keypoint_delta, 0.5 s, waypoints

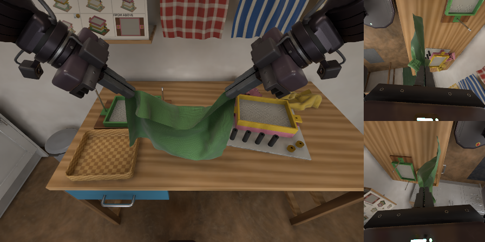R 110 211 285, -57 79 21, 1 26 -97, 2. L -118 212 287, 57 79 21, 0 -26 97, 2. Base. Head 0 47. Camera 597, 0 73 68, 100 0 0

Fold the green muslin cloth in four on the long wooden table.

R499500504500500496500498505 L502512503502500496502498505 B500500500
